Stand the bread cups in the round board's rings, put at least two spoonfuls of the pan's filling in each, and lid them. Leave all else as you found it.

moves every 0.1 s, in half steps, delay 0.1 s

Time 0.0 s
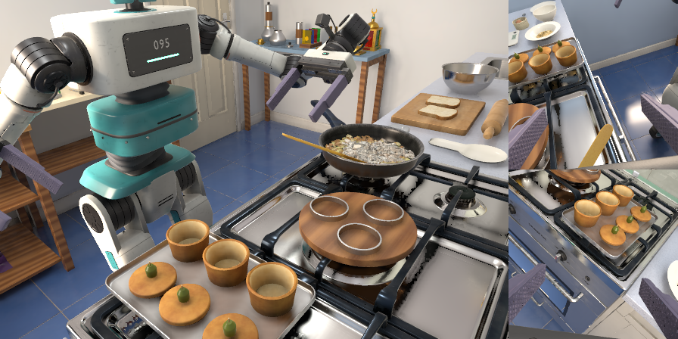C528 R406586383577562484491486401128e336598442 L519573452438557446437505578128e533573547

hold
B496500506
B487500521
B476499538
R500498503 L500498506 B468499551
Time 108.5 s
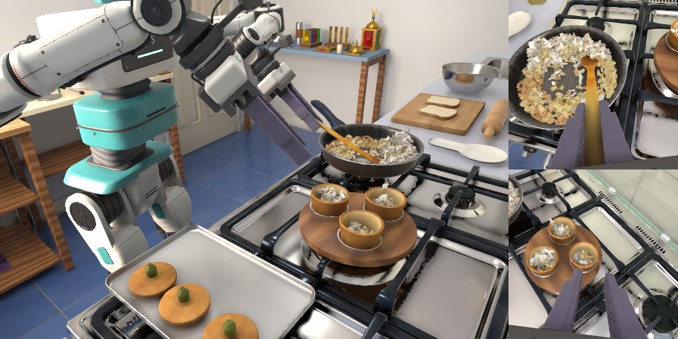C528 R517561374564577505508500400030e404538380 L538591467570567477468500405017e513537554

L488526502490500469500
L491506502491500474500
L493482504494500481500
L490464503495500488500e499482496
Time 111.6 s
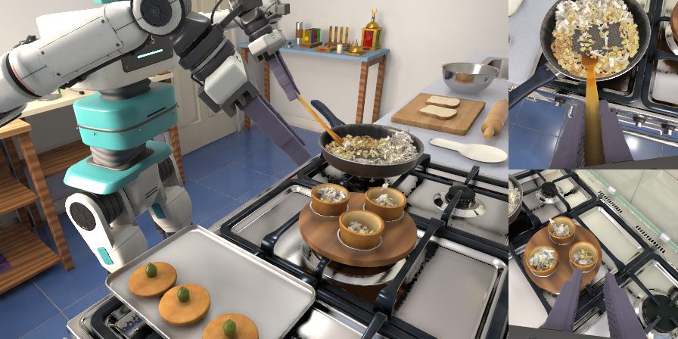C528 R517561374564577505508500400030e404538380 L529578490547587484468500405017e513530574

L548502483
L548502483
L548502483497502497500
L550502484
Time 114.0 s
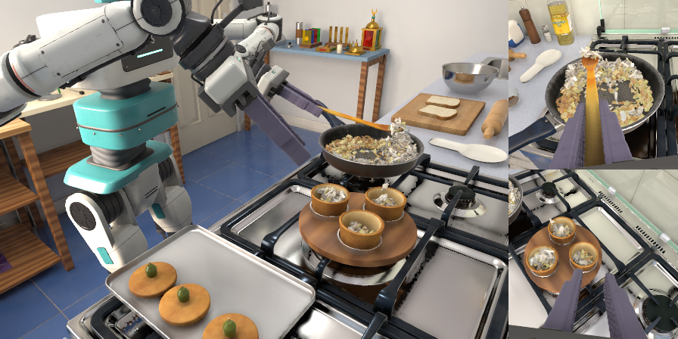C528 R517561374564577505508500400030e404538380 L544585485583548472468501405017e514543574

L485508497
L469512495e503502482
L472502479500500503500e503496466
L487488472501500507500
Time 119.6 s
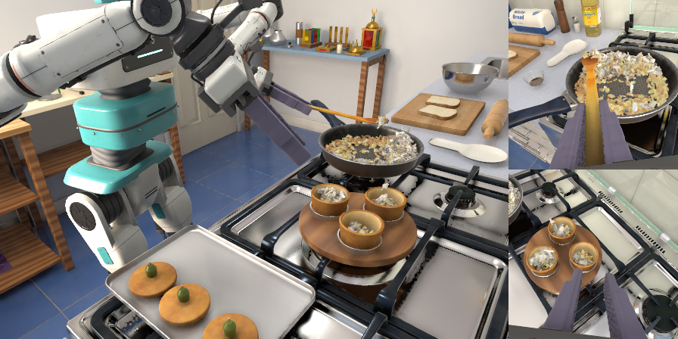C528 R517561374564577505508500400030e404538380 L537585491587548489488500401017e512525560

L492500481502504499500
L484500469500508500500
L478500458500512500500
L475500445500514500500
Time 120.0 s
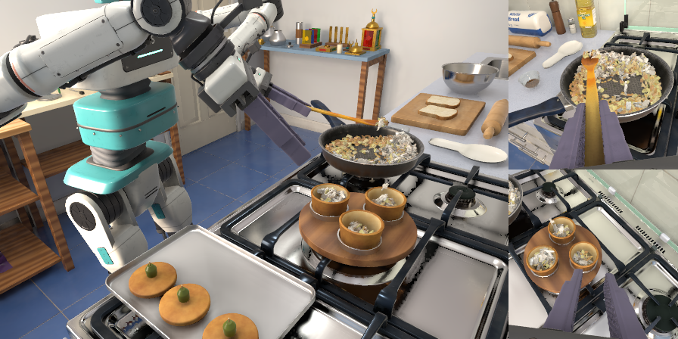C528 R517561374564577505508500400030e404538380 L535585486587548486483500401017e512525555

L470500434500518500500e492496457
L466500426500520500500e491494455
L465500422498522501500e489500457
L467500418500522503500e489500459
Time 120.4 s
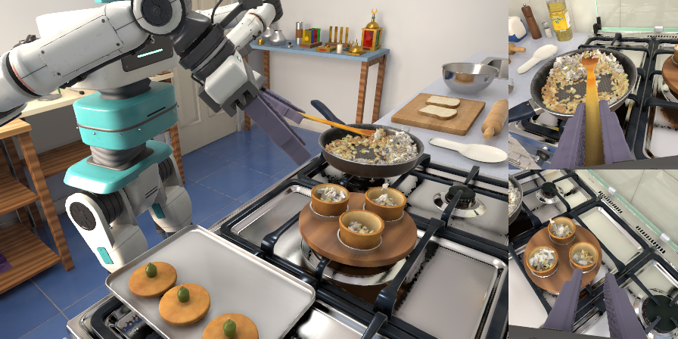C528 R517561374564577505508500400030e404538380 L529585473584548476472501404017e511525548

L469500416500524500500
L469498416500524500500
L472500417500522500500
L473500415500522500500e486502462
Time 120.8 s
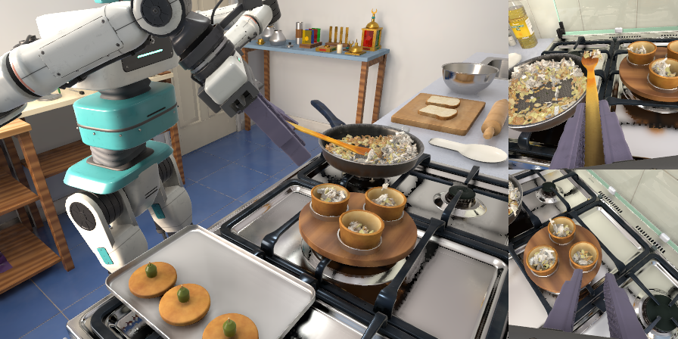C528 R517561374564577505508500400030e404538380 L521585453578549461455501411017e507526537

L473500415498522501500e485500463
L475498414498522501500
L476500416500522500500
L480500420500522500500
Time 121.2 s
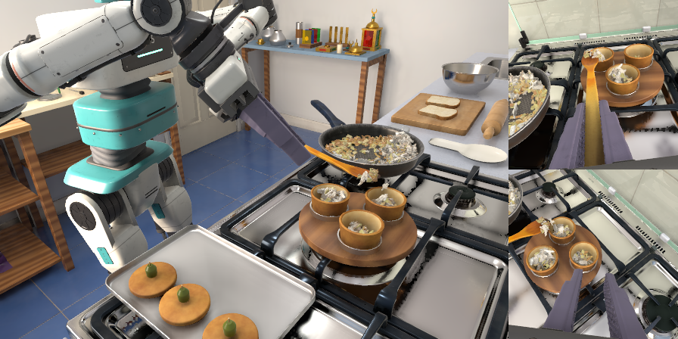C528 R517561374564577505508500400030e404538380 L516586436571549450443500418017e505526530

L483500428500518500500
L487498441500514500500e486500478
L490496454500512503500
L496482467506506513500
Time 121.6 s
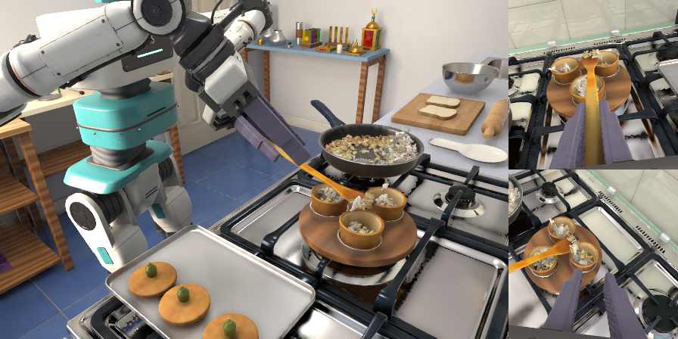C528 R517561374564577505508500400030e404538380 L512585419563550441431501427017e501528523

L501466476514500522500
L506452479517498530500
L512448480520496536500
L516448479519492539500
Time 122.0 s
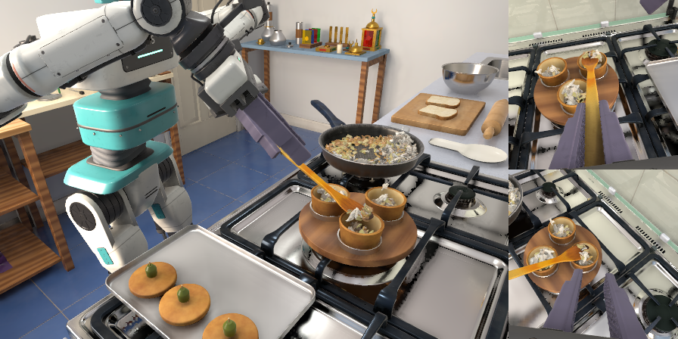C528 R517561374564577505508500400030e404538380 L512579415554564446431497427017e499524522

L514456480512490539500
L506472479494480536500
L499488480477466535500
L496494480470458533500
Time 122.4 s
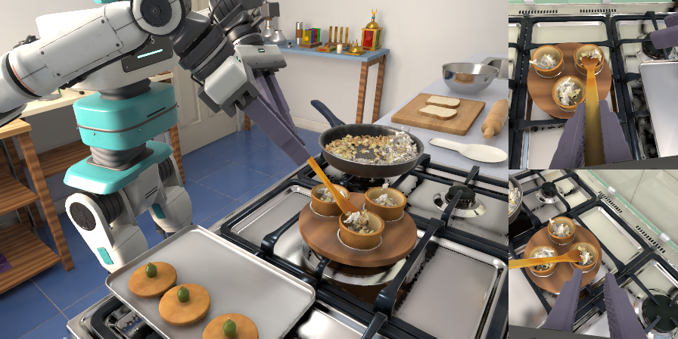C528 R517561374564577505508500400030e404538380 L515570410536582455441483421017e494522515

L496494480467458536500
L498492479467458536500
L499492480468456537500
L500492484467454538500
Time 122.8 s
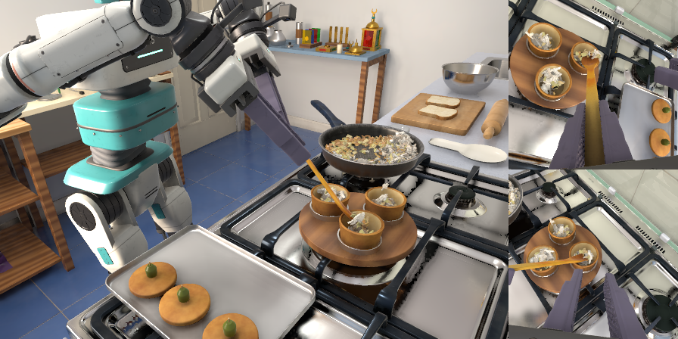C528 R517561374564577505508500400030e404538380 L514568405530579446482449416017e495526516

L501490486463452537500
L505490488460450539500
L507490489460448542500
L506490492464452538500
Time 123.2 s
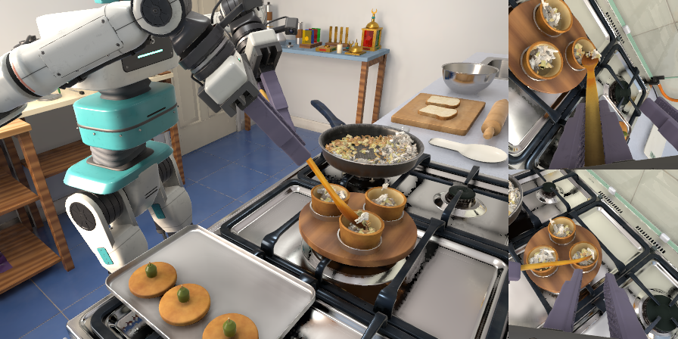C528 R517561374564577505508500400030e404538380 L514566402530570435529429436017e500530520

L506492495469458531500
L502494496481476518500
hold
L502500499498498501500
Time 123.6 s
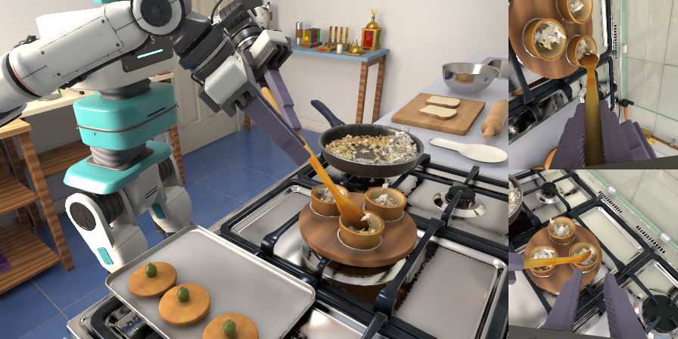C528 R517561374564577505508500400030e404538380 L515565401533564431556427460017e501532521

hold
hold
hold
hold
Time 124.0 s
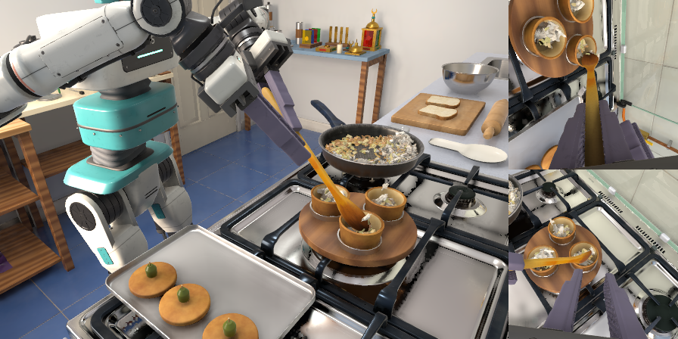C528 R517561374564577505508500400030e404538380 L515565400533564430556427461017e501532521

L495500504507508489500
L489500509512520480500
L486500514520530470500
L486504517524536464500e501472510
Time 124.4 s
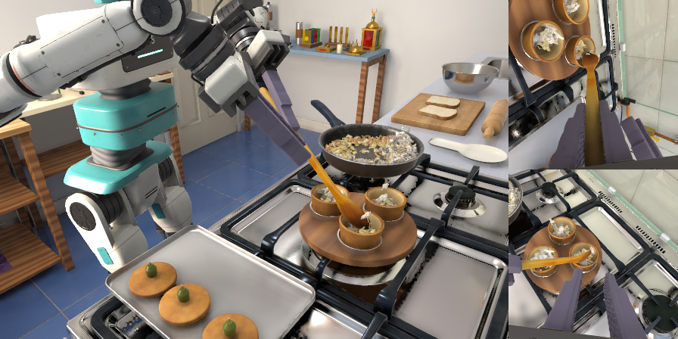C528 R517561374564577505508500400030e404538380 L514565402533564431544425451017e501530522

L484506519526538457500
L486510520528536453500
L490518522528532450500
L492522522528530450500
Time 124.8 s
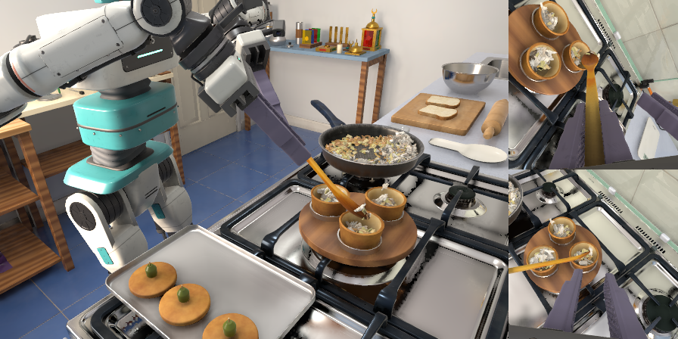C528 R517561374564577505508500400030e404538380 L511567406537566435502429429017e501524524

L498524525528530450500
L502522530527526451500
L513522544525516455500
L522520557525502461500
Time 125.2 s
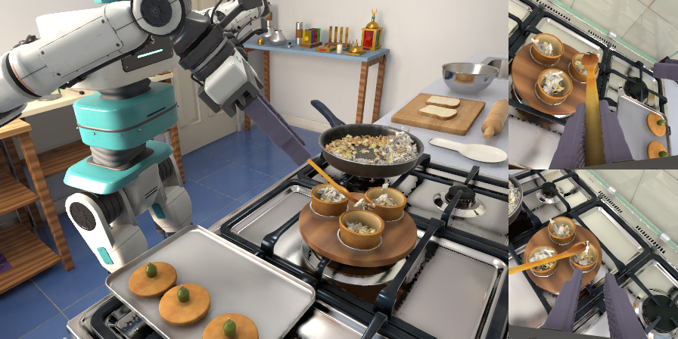C528 R517561374564577505508500400030e404538380 L511572412549563440463452420017e500520525

L530516564516486473500e493476504
L536512564510474484500
L540512563508468488500
L543514563508466488500
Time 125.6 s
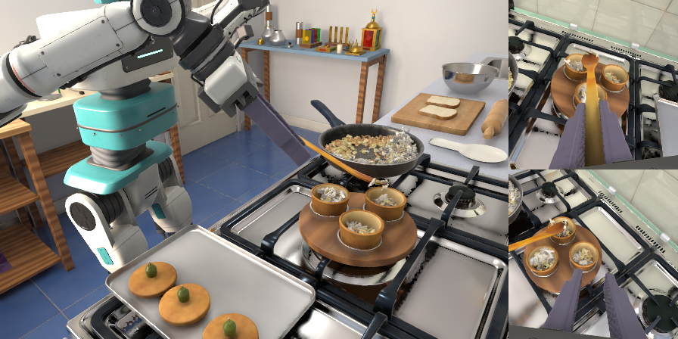C528 R517561374564577505508500400030e404538380 L517575424565559451464467413017e499517525

L544514562507466489500
L548516559507468489500
L552516558508468488500e494504487
L555518559508468488500
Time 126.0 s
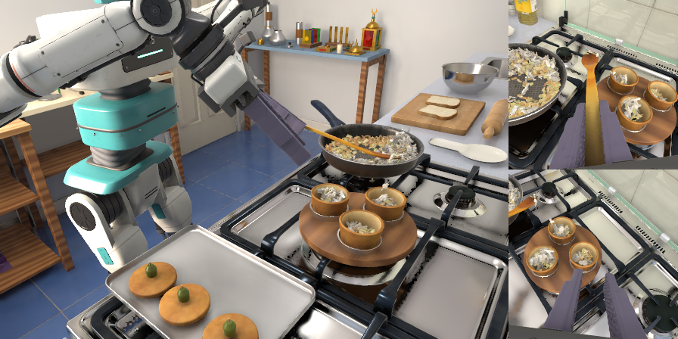C528 R517561374564577505508500400030e404538380 L528578439581554475487476404017e498518523

L558522556507470489500
L554532551507472489500
L537552534505482493500
L517570514502492496500
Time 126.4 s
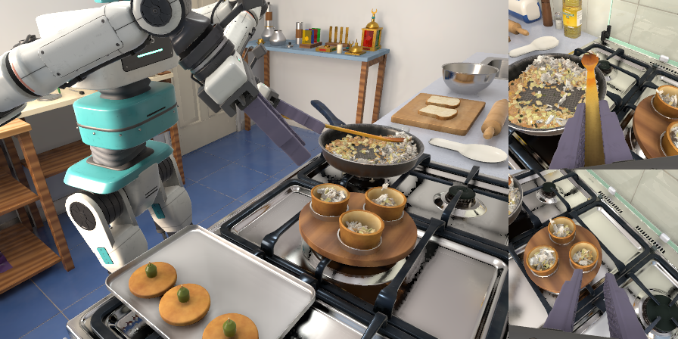C528 R517561374564577505508500400030e404538380 L539583450587548494504480402017e498521521

L505566503
L500548500500500500500
L500532500
L498522501500500500519
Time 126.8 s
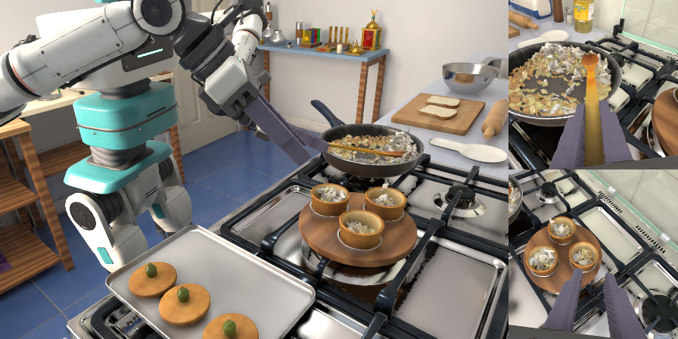C528 R517561374564577505508500400030e404538380 L541596452588547498508481402017e498530518

L498512501
hold
hold
hold
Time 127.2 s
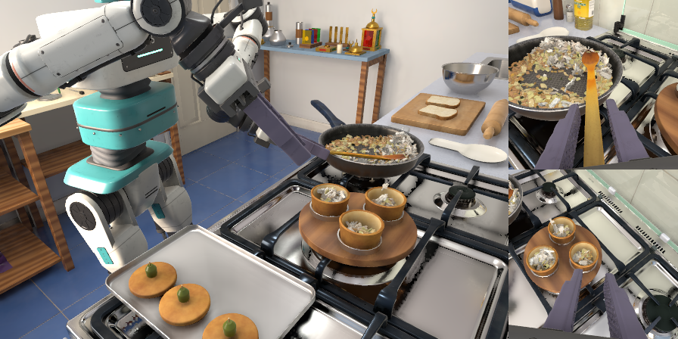C528 R517561374564577505508500400030e404538380 L541599452589546498508481402036e498532517

hold
hold
hold
hold
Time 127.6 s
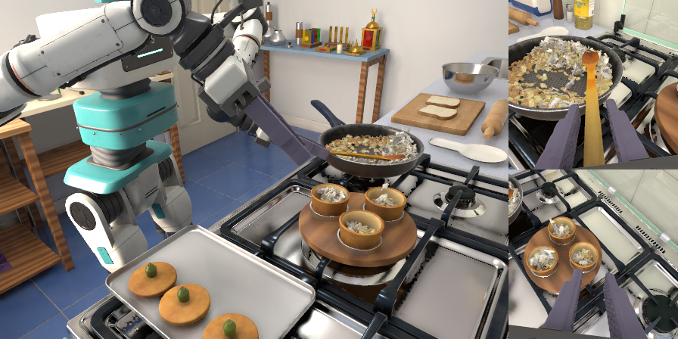C528 R517561374564577505508500400030e404538380 L541599452588547498508481402036e498532517

hold
hold
hold
hold
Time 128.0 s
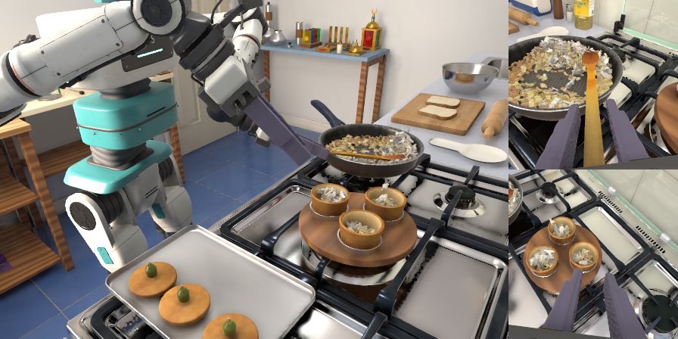C528 R517561374564577505508500400030e404538380 L541599452588547498508481402036e498532517

R488516479500514500500 L504474505
R474532454500530500500 L505446509501502502500e505454522
R459546433501542502500 L495428510508512512500
R450556422501552502500 L481422506515522524540
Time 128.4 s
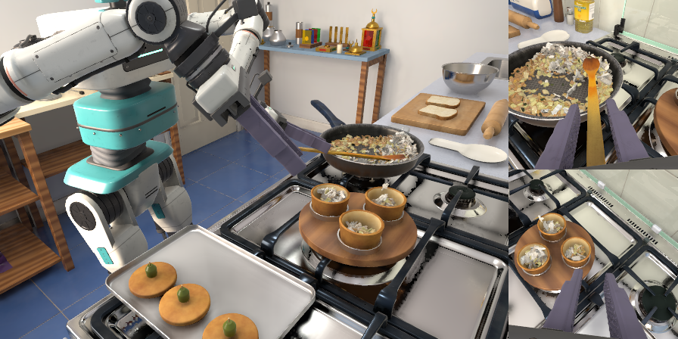C528 R514565369564577498497500400030e400539379 L542594453588547498507482402036e499527519

R447560416501556502500 L476430502521526532540
R446562415500556500500 L473442499524528532540
R445562413498556501500 L477460498518524524533
R443562417500556503500 L485476497510516515500
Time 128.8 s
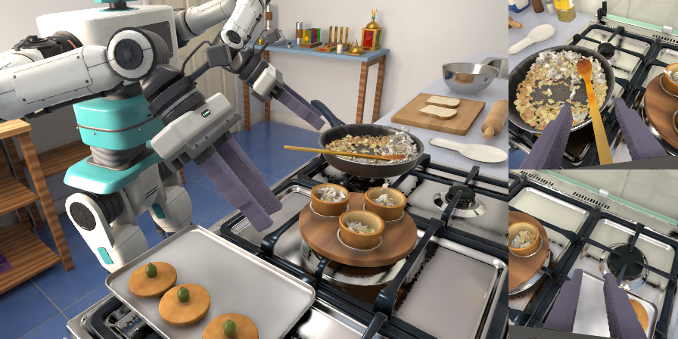C528 R501579349556577470453501412030e390543377 L536577454574567490489497401078e501513533

R448564426501552502500 L493490501
R456564435501542502500
R473556462500526500500 L500502500501500502500
R491542489
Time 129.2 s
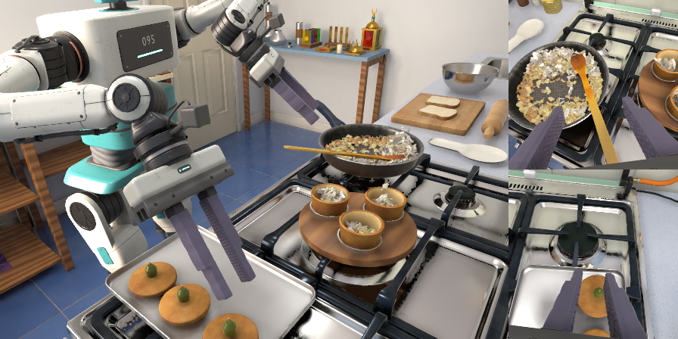C528 R491593334542578454426500433030e388546377 L535575454570571488484500401080e502512534

R500522500 L500500500
hold
hold
hold
